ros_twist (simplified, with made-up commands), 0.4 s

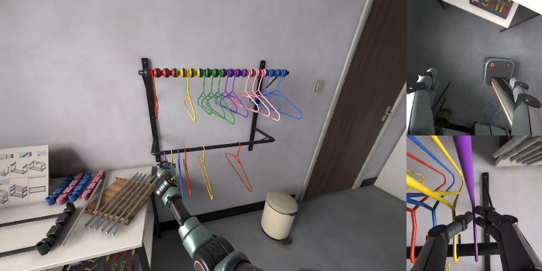R 846 -216 166, 95 -27 -17, 27 96 0, 1, tips 0 -10 145, 12 8 147, -12 8 147. L 349 401 353, 0 0 -100, 0 -100 0, 126, tips 0 75 145, 12 -74 147, -12 -74 147. Base. Head -30 23. Camera 134 -45 642, 80 -46 -39, -50 -87 0

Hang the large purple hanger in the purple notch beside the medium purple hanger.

right_twist: {linear: {x: -0.004, y: 0.001, z: 0.019}, angular: {x: 0.00, y: 0.00, z: 0.00}}
right_gripper: {position: 0.000}
right_thumb: {thumb_x: 0.000, thumb_y: 0.000, thumb_z: 0.000}
right_index: {index_x: 0.000, index_y: 0.000, index_z: 0.000}
right_middle: {middle_x: 0.000, middle_y: 0.000, middle_z: 0.000}
left_twist: {linear: {x: 0.000, y: 0.000, z: 0.000}, angular: {x: 0.00, y: 0.00, z: 0.00}}
left_gripper: {position: 0.126}
left_thumb: {thumb_x: 0.000, thumb_y: 0.000, thumb_z: 0.000}
left_index: {index_x: 0.000, index_y: 0.000, index_z: 0.000}
left_middle: {middle_x: 0.000, middle_y: 0.000, middle_z: 0.000}
cmd_vel: {linear: {x: 0.000, y: 0.000}, angular: {z: 0.000}}
head: {pan: 0.00, tilt: 0.00}
